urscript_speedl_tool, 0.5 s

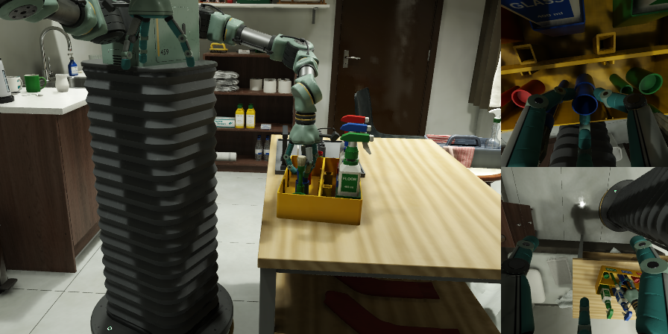R -214 87 1005, 0 100 0, 51 0 86, 142, tips 0 -82 147, 71 41 147, -71 41 147. L 167 436 1284, 1 100 -2, 20 -2 -98, 32, tips 0 24 146, 20 -12 146, -22 -12 146. Base. Camera 525, 0 31 95, 100 -1 0

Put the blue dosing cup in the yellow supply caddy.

speedl(in_tool([0.000, 0.000, 0.000, 0.00, 0.00, 0.00]), a=5) # right
rq_move(0) # right
set_thumb([0.000, 0.000, 0.000]) # right
set_index([0.000, 0.000, 0.000]) # right
set_middle([0.000, 0.000, 0.000]) # right
speedl(in_tool([-0.001, -0.001, 0.002, -0.01, 0.00, 0.00]), a=5) # left
rq_move(223) # left
set_thumb([0.000, 0.012, 0.005]) # left
set_index([0.016, -0.010, 0.007]) # left
set_middle([-0.016, -0.011, 0.007]) # left
set_base([0.000, 0.000, 0.000])
